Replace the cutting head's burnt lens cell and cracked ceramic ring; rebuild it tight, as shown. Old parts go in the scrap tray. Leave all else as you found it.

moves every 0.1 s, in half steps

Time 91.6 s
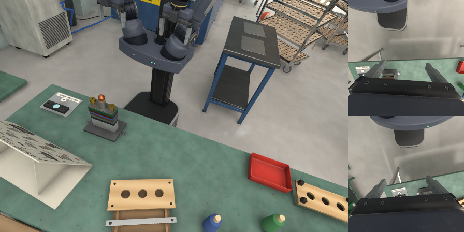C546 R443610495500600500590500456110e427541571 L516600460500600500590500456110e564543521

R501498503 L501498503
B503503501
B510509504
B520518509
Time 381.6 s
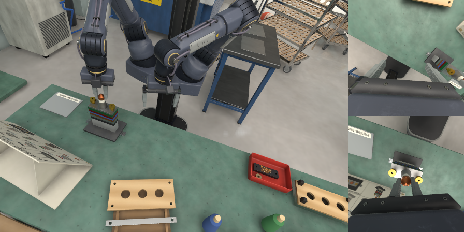C546 R448645402500600501600500496025e444554473 L507639393500600500401500486110e570556433

R499502497499612502500
R499502497499614502500
R498502499499614502500
R498502499499612502500
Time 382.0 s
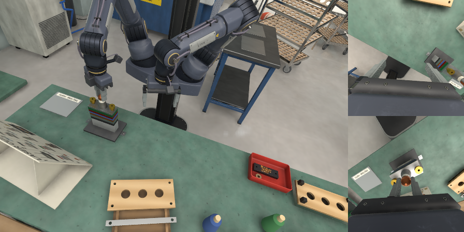C546 R448645402500600501565500424025e450553472 L507639393500600500401500486110e570556433

R498502499499614502500
R498502499499612502500
R498500499499614502500
R498500499499612502500
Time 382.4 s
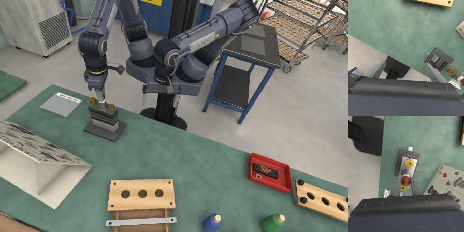C546 R448645402501600500490501401025e456552471 L507639393500600500401500486110e570556433

R500500500499614502500
R500500500501614503500
R500500500501612503500
R499500502499610502500
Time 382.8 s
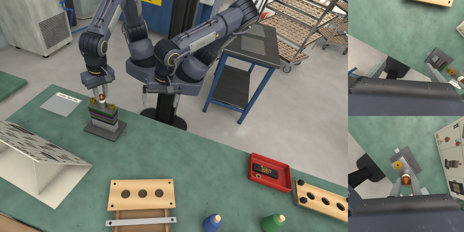C546 R448645402500600500421500439025e464552470 L507639393500600500401500486110e570556433

R499500502499614502500
R500498500500614500500
R500498500500604500500e546512486
R500498500499566502500
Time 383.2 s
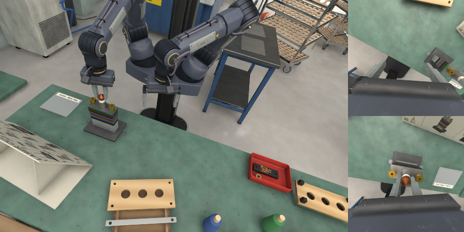C546 R448645402500600500401500511025e473553468 L507639393500600500401500486110e570556433

R502498501499526502500
hold
hold
R502498501500498500515
hold
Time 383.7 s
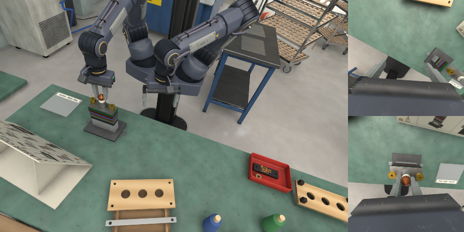C546 R448645402501600500401501516025e474554468 L507639393500600500401500486110e570556433

hold
hold
hold
hold
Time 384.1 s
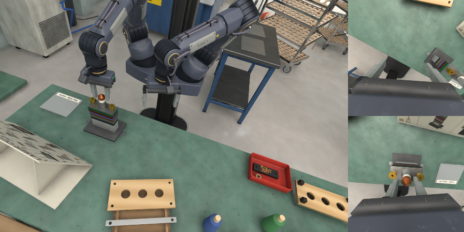C546 R448645401500600500401500516040e474554468 L507639393500600500401500486110e570556433

R498500503500494500500
R498500503500456500500
R499498502500414500500
R499498502500392500500
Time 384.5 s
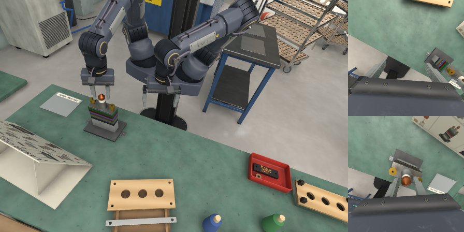C546 R448645401500600500403500475040e471553468 L507639393500600500401500486110e570556433

R501498503500390500500
R501498503500388500500
R501498503498390499500
R499500502498390499500
